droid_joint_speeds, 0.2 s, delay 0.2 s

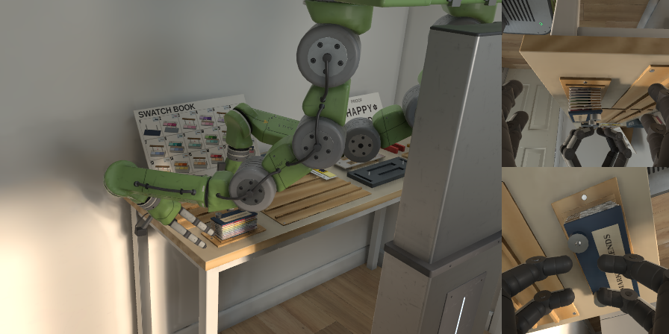R joints -45 14 30 57 142 119 21, 438 166 64, 2 7 -100, -96 29 0, 21, tips 18 -19 130, 18 19 130, -18 19 131, -18 -19 131. L joints 42 1 34 56 144 163 -104, 409 311 60, 2 -71 -70, 100 3 0, 126, tips 18 72 147, 18 -72 147, -18 -71 147, -18 71 147. Torso joints 773. Base. Camera -591 863 711, 74 -55 -39, -58 -82 4

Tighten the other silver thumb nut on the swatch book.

[0.02, 0.04, -0.14, 0.14, -0.17, 0.09, 1.62, 0.83, 0.000, 0.000, 0.000, 0.000, 0.000, 0.000, 0.000, 0.000, 0.000, 0.000, 0.000, 0.000, 0.00, 0.00, 0.00, 0.00, 0.00, 0.00, 0.00, 0.00, 0.000, 0.000, 0.000, 0.000, 0.000, 0.000, 0.000, 0.000, 0.000, 0.000, 0.000, 0.000, 0.000, 0.000, 0.000, 0.00]
